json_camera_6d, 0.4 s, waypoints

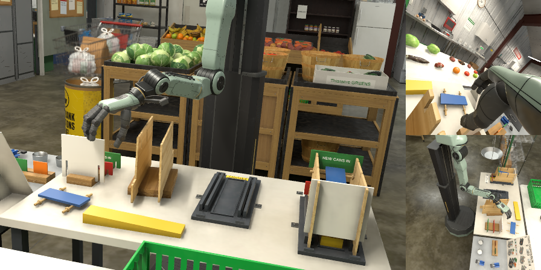R -308 12 1431, -33 94 1, -72 -25 -65, 73, tips 20 10 149, 27 102 150, 5 101 150, -16 102 145. Base. Camera 624, 7 -95 -29
{"arm": {"position": [-0.308, 0.012, 1.431], "rotation": [0.614, 0.224, -0.757, -0.715, -0.247, -0.654], "gripper": 0.073, "thumb": [0.020, 0.010, 0.149], "index": [0.027, 0.102, 0.150], "middle": [0.005, 0.101, 0.150], "ring": [-0.016, 0.102, 0.145]}, "base": [0.000, 0.000, 0.000]}

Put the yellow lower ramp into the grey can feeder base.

{"arm": {"position": [-0.270, 0.084, 1.334], "rotation": [0.861, 0.266, -0.433, -0.451, 0.004, -0.893], "gripper": 0.073, "thumb": [0.020, 0.010, 0.149], "index": [0.027, 0.102, 0.150], "middle": [0.005, 0.101, 0.150], "ring": [-0.016, 0.102, 0.145]}, "base": [0.000, 0.000, 0.000]}
